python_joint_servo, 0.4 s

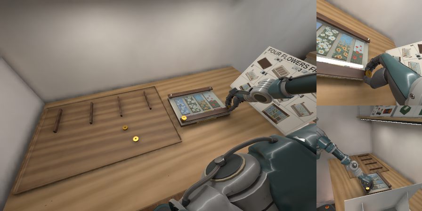R joints 31 125 -83 105 77 -8 51, 243 -642 65, 1 2 -100, 74 -67 -1, 16, tips 16 32 124, 25 60 125, 6 65 125, -10 43 56, -22 42 51. Torso joints 636. Base. Head -38 46. Camera 116 -54 558, 55 -42 -72, -61 -79 0
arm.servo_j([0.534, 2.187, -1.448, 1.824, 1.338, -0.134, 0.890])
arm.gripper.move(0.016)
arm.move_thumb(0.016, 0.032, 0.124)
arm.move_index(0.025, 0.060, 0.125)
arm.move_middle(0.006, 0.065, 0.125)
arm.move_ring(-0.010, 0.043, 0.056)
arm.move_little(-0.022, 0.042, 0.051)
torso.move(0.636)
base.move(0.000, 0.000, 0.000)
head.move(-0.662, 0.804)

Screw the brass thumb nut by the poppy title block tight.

arm.servo_j([0.740, 2.168, -1.498, 1.858, 1.107, -0.360, 1.114])
arm.gripper.move(0.001)
arm.move_thumb(0.013, 0.041, 0.122)
arm.move_index(0.023, 0.053, 0.122)
arm.move_middle(0.006, 0.056, 0.122)
arm.move_little(-0.021, 0.042, 0.051)
